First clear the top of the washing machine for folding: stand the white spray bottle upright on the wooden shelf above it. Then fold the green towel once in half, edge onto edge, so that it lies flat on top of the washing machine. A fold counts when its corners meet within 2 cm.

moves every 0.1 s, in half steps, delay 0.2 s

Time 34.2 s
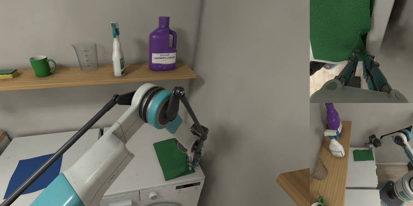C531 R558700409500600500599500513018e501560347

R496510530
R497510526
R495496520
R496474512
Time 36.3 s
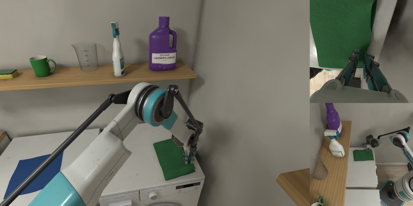C531 R553699417500600500599500513018e498561350

R499514492
R501506492
R501500494
R498480498
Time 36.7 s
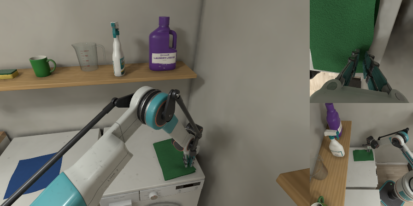C531 R553704415500600500599500513018e499564351

R495456505
R488442527
R481442554
R475460577
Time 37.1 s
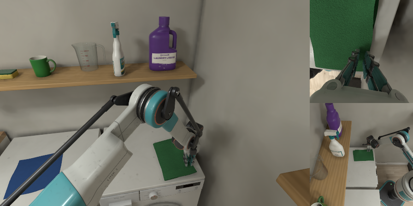C531 R553700415500600500599500513018e498561350

R471480593
R471498595
R472512585
R479522564
